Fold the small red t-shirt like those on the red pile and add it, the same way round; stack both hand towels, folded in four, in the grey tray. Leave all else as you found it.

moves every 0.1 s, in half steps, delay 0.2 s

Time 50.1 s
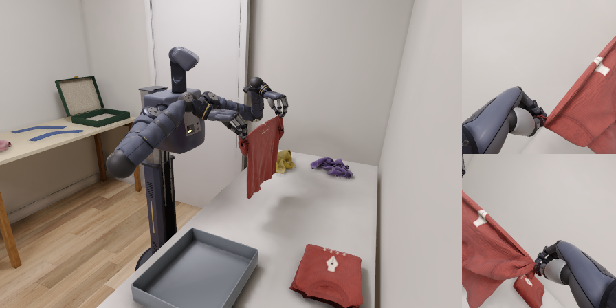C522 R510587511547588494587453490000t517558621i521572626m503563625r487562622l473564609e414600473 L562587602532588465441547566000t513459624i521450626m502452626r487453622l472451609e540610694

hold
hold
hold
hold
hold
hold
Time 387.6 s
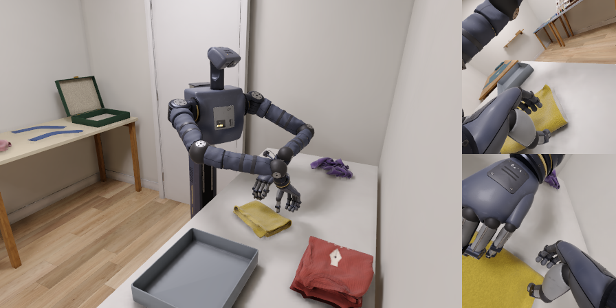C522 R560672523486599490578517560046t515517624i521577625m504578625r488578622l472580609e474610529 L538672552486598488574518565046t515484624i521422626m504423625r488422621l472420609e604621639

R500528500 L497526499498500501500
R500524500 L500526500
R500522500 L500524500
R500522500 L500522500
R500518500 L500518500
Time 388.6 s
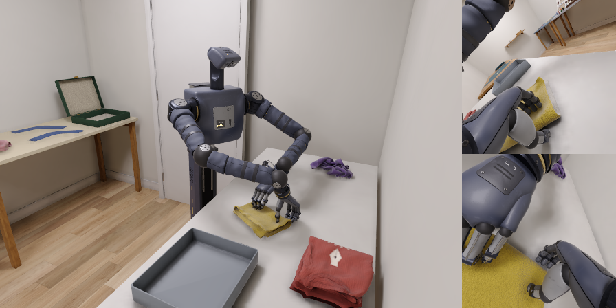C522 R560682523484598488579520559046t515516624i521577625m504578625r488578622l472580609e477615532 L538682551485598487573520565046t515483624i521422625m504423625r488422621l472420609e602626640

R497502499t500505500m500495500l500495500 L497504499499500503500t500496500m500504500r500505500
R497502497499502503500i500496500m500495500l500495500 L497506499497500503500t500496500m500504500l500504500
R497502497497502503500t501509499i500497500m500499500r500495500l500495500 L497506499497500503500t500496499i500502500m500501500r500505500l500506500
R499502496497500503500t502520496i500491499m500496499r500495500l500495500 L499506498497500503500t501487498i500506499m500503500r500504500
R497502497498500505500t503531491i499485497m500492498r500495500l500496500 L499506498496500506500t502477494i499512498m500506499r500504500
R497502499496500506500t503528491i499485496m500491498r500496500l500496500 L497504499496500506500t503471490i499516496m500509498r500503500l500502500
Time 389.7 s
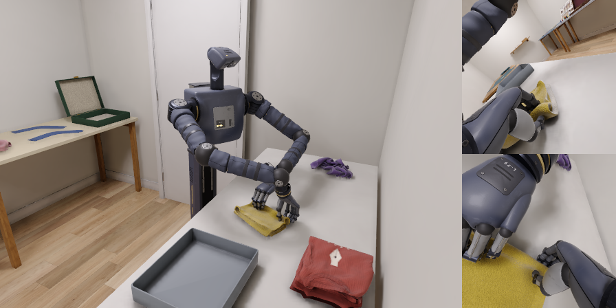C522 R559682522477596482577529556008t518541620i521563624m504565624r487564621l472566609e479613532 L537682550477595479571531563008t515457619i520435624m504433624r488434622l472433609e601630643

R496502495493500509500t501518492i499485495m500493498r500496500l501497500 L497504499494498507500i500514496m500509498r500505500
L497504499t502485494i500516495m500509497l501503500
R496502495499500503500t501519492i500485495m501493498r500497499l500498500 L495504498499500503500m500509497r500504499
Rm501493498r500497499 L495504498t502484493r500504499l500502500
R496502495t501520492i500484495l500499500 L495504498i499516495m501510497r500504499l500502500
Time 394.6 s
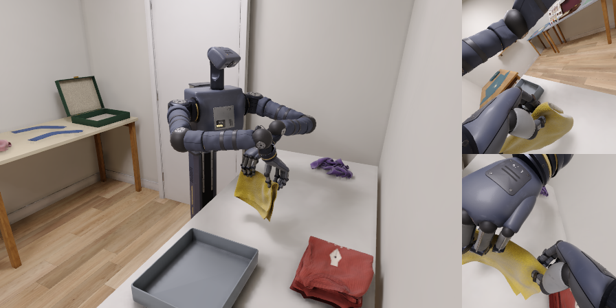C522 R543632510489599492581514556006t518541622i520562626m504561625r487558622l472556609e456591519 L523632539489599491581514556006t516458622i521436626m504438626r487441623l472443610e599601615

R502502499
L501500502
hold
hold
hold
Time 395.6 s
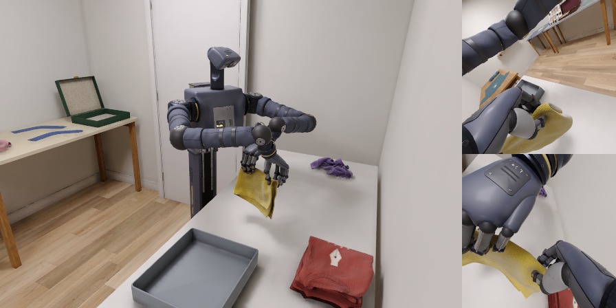C522 R543632509488599492582514556006t518541622i520562626m504561625r487558622l472556609e456592519 L523632539489599492582514556006t516458622i521436626m504438626r487441622l472443610e599600615

hold
hold
B500500495
B500500487
R500498500 B500500476
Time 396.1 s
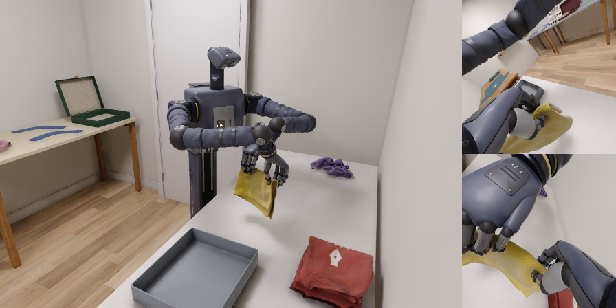C522 R543632509488599492582514556006t518541622i520562626m504561625r487558622l472556609e456592519 L523632539489599492582514556006t516458622i521436626m504438626r487441622l472443610e599601614

R497498499 L496500500m501510496 B500500467
B500500458
R497500499 L496500500 B500500450
R497500499 B500500442
B500500436
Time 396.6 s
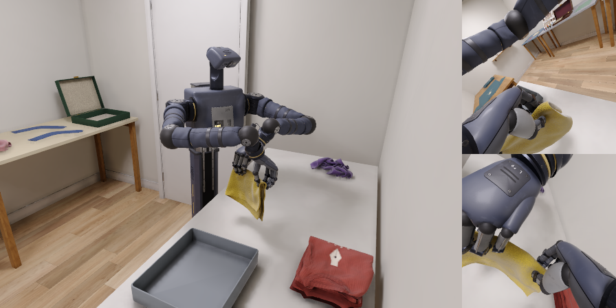C522 R527632503487599493587514546006t518541622i520562626m504561625r487558622l472556609e439591523 L510632534488599494587514547006t517458622i520436626m504438626r487441622l472443610e593601598

B500500431
L498498501500502500500 B500500426
R498500501 Li500519493 B500500422
B500500419
L499500503 B500500418
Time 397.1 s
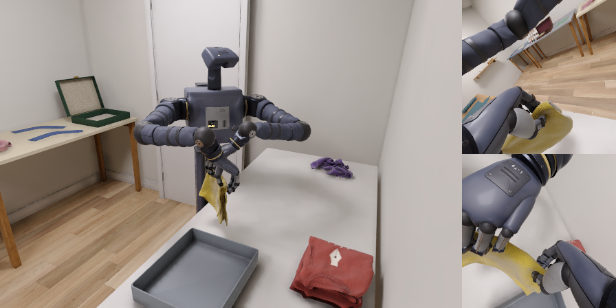C522 R489632495486599497596514523006t517540622i520562626m504561625r487558622l472556609e408592538 L481632529486599497596514522005t518458622i520436626m504439626r487442622l472443610e576601570

Rt502523490 L499500503m500510496 B500500418
B500500419
Ri500481493 B500500420
Rr500496499 B500500423
B500500428
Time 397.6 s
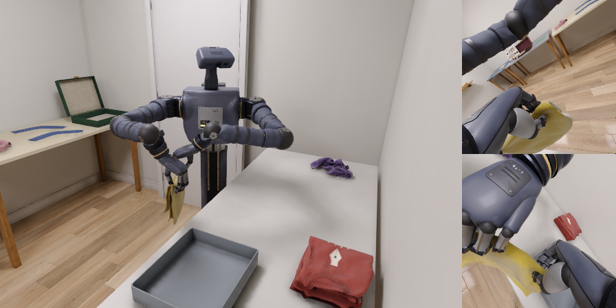C522 R442632499486599501599514493006t516540622i520562626m504561626r487558622l472556609e379592564 L445632534486599501599514492005t519458622i521437626m503439626r487442622l472443610e549601543

Rm500490496 B500500434
Lt500478490r500503500 B500500440
Ri500480493 B500500447
R504498499t503524489l500499500 Li499519493 B500500455
Lt499478489l500501500 B500500464
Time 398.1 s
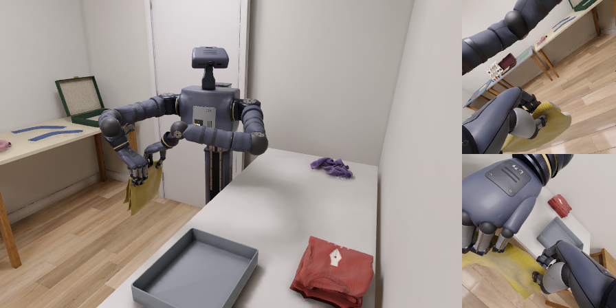C522 R407632512487599505594514468007t516540622i520562626m503561626r487558623l472556609e362592590 L418632546487599505594514468005t520458622i521437626m503439626r487443623l472443610e522601529

Lr501503499 B500500473
Rr501495499 L504498499m501510496 B500500483
R503500497 L506498498500498500500 B500500492
Rm501489495r501493497 L504500499i498520493 B505500499
Rt503525488r501492497 B515500502
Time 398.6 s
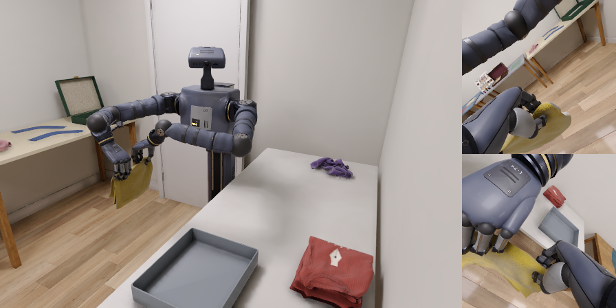C522 R393632520487599506590514458007t516540622i522561626m503561626r487557623l472555609e357592600 L408632552488599506590514458004t520458622i522437626m503440626r487443623l472444610e512600526

Li499520493 B527500504
Lt500477489 B539500506
B549501507
Rr501495498 Lr500503499 B556501507
Ll500501500 B560501506
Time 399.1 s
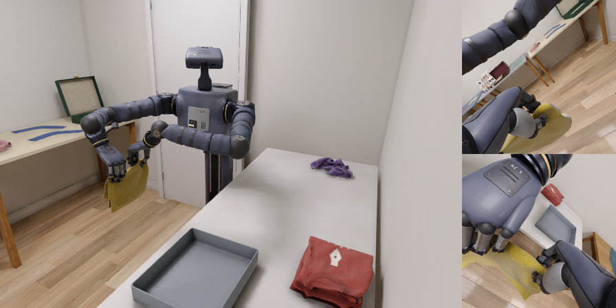C522 R389632508487599505590514459007t516540622i522562626m504561626r487555623l472555609e351592583 L404632540488599505590514460004t520458622i521437626m503440626r487444623l472444610e507601512

B562500506
Li499521492m501510495 B561500507
B558501507
B552501508
B544500505
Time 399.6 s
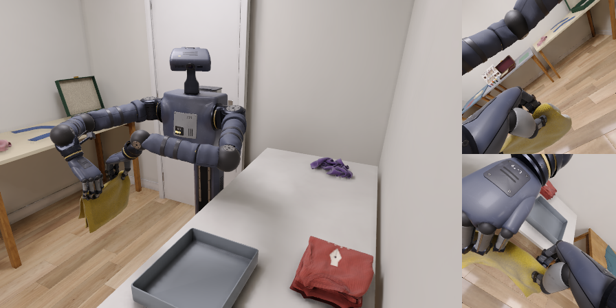C522 R379632475487599506591514462007t516540622i522562626m504561626r487555623l472555609e340592550 L393632508488599505592514462004t519458622i521437626m503440626r487444623l472445610e497601483

B534500502
B522500502
B510500502
B503500508
B502500520
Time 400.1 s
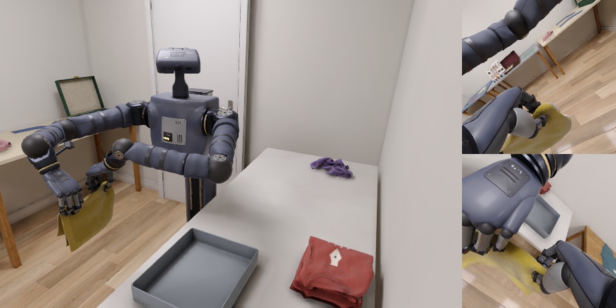C522 R374633456487599506592514463007t517540622i522562626m504561626r487555623l472555609e334592534 L387632489488599506592514463004t519458622i521437626m503440626r487444623l472445610e492601469

R504498500 B505500536
Ri498480492 L504500494 B508501549
B511501560
R505500496 B512501567
B513501571
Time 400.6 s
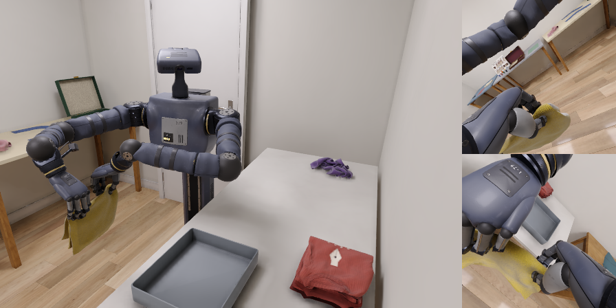C522 R389632446487599504596514474006t517540622i521562626m504560626r487555623l472555609e342592515 L398632480487599504596513474005t519458622i521437626m503440626r487444623l472445610e508601473

B513501572
B512501570
Rm501490496 L501500502 B511501564
B509501555
B507501543
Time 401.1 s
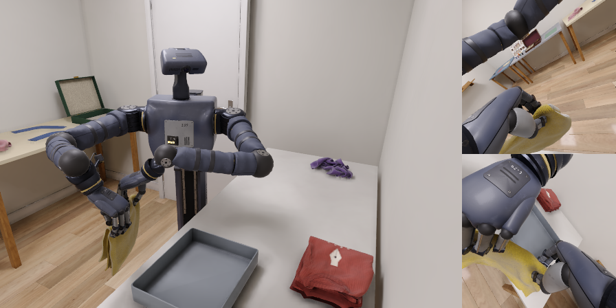C522 R427632428486599500599514500006t518540622i520562626m503560626r487554622l472555609e363592483 L427632463486599500599514500005t519458622i521437626m503440626r487444623l472445610e534601485

Rl500499500 L497498503 B505501529
R494498502 B503500514
R494500500 L494500500
R494500500
hold
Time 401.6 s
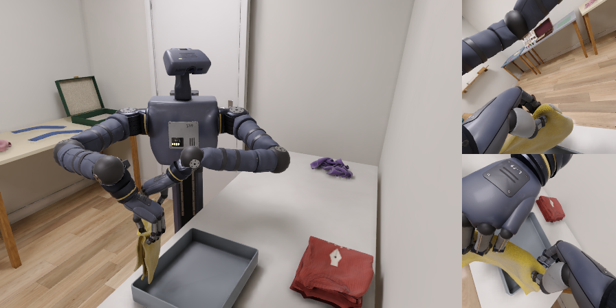C522 R445632424486599498598514512006t518540622i520562626m504559626r487554622l472555609e372592473 L441632459486599499598514512005t518458622i521437626m503440626r487444623l472445610e543601491

hold
hold
hold
hold
hold
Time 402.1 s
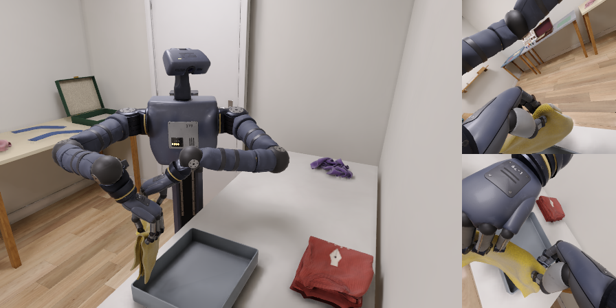C522 R444632424486599498598514512006t518540622i519562626m504559626r487554622l472554609e372592473 L440632459486599499598514512005t518458622i521437626m503440626r487444623l472445610e542601491

hold
hold
hold
hold
hold
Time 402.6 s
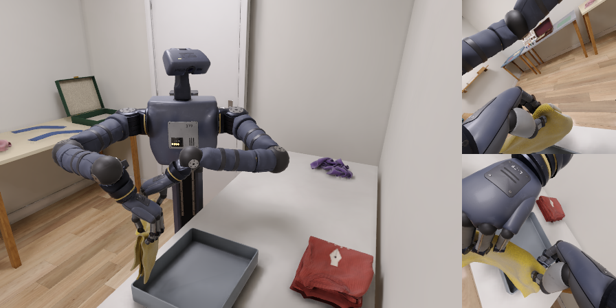C522 R444632424486599498598514512006t518540622i519562626m504559626r487554622l472554609e372592473 L440632459486599499598514512005t518458622i521437626m503440626r487444623l472445610e542601491

hold
hold
hold
hold
hold
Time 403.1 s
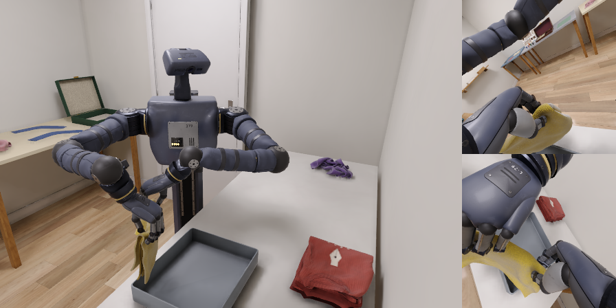C522 R444632424486599498598514512006t518540622i519562626m504559626r487554622l472554609e372592473 L440632459486599499598514512005t518458622i521437626m503440626r487444623l472445610e542601491

hold
hold
hold
hold
hold
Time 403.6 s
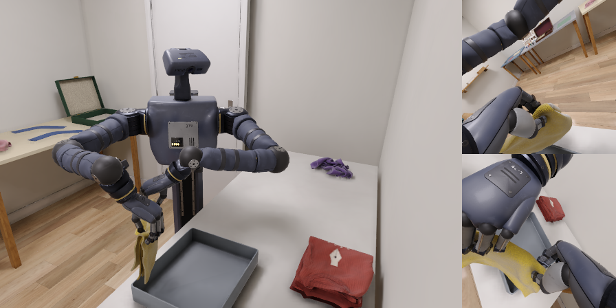C522 R444632424486599498598514512006t518540622i519562626m504559626r487554622l472555609e372592473 L440632459486599499598514512005t518458622i521437626m503440626r487444623l472445610e542601491

hold
hold
hold
R508500503500510500500 L519500505500508500500
R517498506500520500500 L540500510500516500500
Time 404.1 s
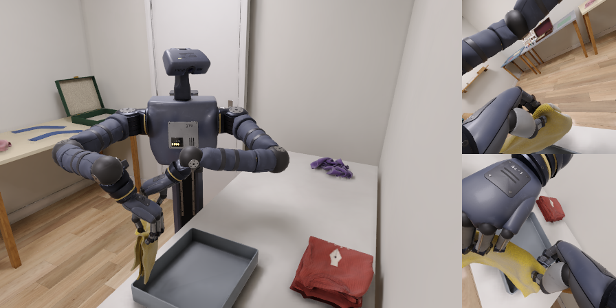C522 R444632424486599498598514512006t518540622i519562626m504559626r487554622l472554609e372592473 L440632459486599499598514512005t518458622i521437626m503440626r487444623l472445610e542601491

R523498508500524500500 L551498510500518500500
R525498510500524500500 L553500509500518500500
R524500508500524500500 L554500507500520500500
R524500508499524498500 L553500505500520500500
R526498507499524498500 L555498504501518502500
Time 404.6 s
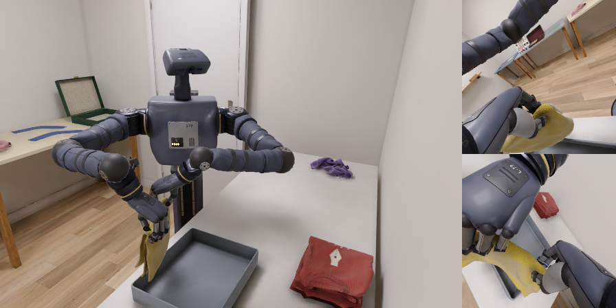C522 R449632426486599501599514494006t517540622i520562626m504559626r487554622l472554609e372591473 L451632461486599500599514498005t519458622i521437626m503440626r487444623l472445610e550603495

R527500509500524500500 L559500503501520502500
R531504509499524503500 L566504500501522502500e527502520
R533508508500526504500t502526488r501495498 L570510498501526502500e524502518
R533514507501528504500 L566516498501528504500e517508515
R527522504501528504500 L554522496502526506500
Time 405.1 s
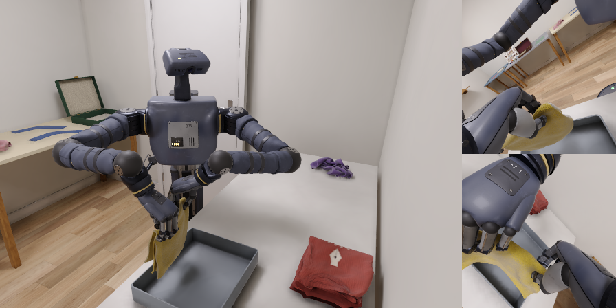C522 R457633428486599504595515472006t517540622i520562626m504560626r487554622l472554609e374590472 L467633461485599503596515478004t519458622i520437626m503440626r487444623l472445610e557604501

R515530501502518506500 L533530496504516505500
R508536499503506507500i500479492e520504496 L514538497504506505500
R503544497504500509500e520508496 L504546499503500507500
R501548497503500507500e516516498 L503548501503500507500
R502534499502500506500e512510498 L503534501
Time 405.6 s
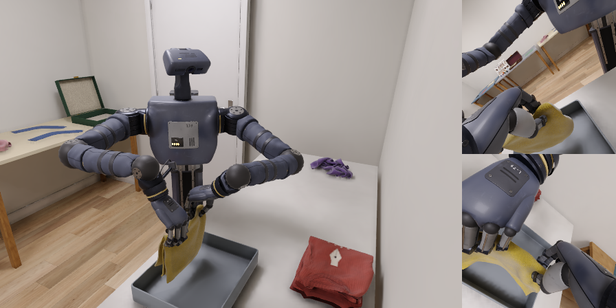C522 R462640429481598509588521458006t517539623i520561626m504560626r488554622l472554609e380591471 L477640461480598508591521464004t520458622i520437626m503440626r487444623l472445610e558610503

Re504502500
hold
hold
L499502503500498500500
hold
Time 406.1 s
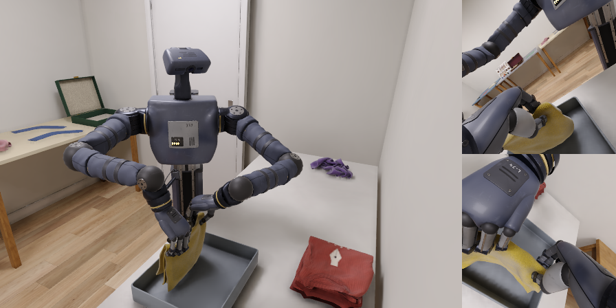C522 R462646429478597511588525459006t517539623i520561626m504560626r488554622l472554609e382593471 L477646461478597509590524464004t520458622i520437626m503440626r487444623l472445610e558612504

hold
L500498500
hold
hold
hold
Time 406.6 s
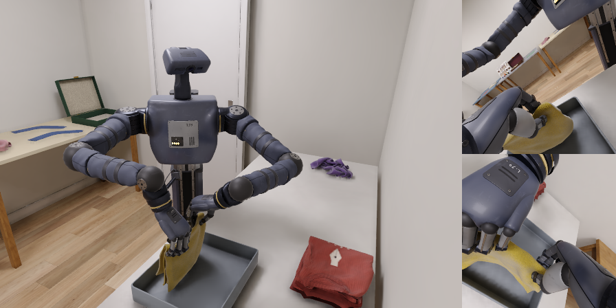C522 R462646429478597511588525459006t517539623i520561626m504560626r488554622l472554609e382593471 L477646461477597509590524464004t520458622i520437626m503440626r487444623l472445610e558612504

hold
hold
hold
hold
hold
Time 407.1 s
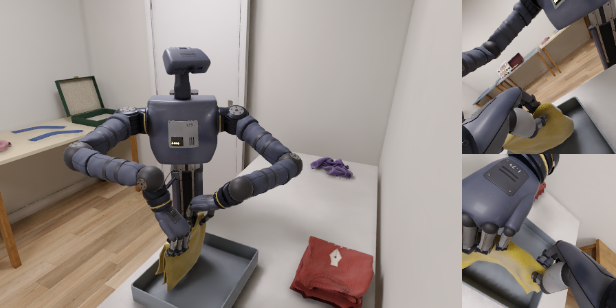C522 R462646429478597511588525459006t517539623i520561626m504560626r488554622l472554609e382593471 L477646461477597509590524464004t520458622i520437626m503440626r487444623l472445610e558612504

hold
hold
hold
hold
hold
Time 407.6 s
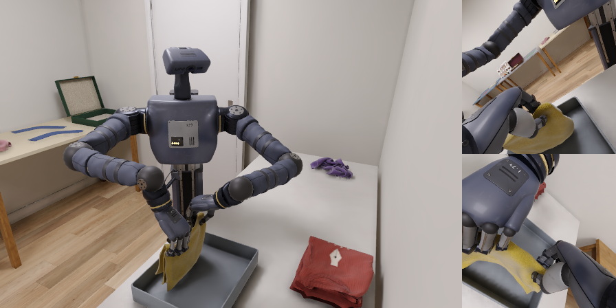C522 R462646429478597511588525459006t517539623i520561626m504560626r488554622l472554609e382593471 L477646461477597509590524464004t520458622i520437626m503440626r487444623l472445610e558612504

hold
hold
hold
hold
hold
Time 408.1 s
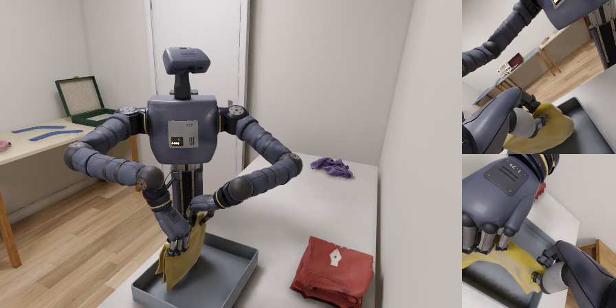C522 R462646429478597511588525459006t517539623i520561626m504560626r488554622l472554609e382593471 L477646461477597509590524464004t520458622i520437626m503440626r487444623l472445610e558612504

hold
hold
hold
hold
hold
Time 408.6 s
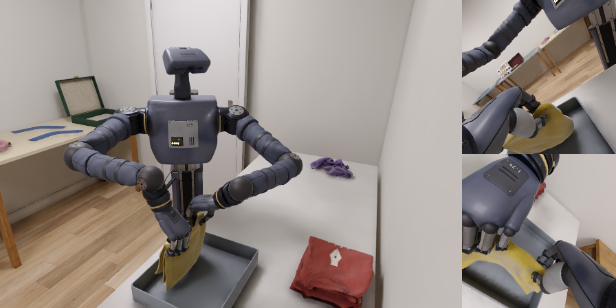C522 R462646429478597511588525459006t517539623i520561626m504560626r488554622l472554609e382593471 L477646461477597509590524464004t520458622i520437626m503440626r487444623l472445610e558612504

R496506501 L496506501500500500500
R493514503 L495514504501500502500
R494520502501500502500 L495520504
R497524499501500504500 L498524501501498502500
R505530496501500504500 L506532498501500504500
R514534492501500504500 L513534495501500504500
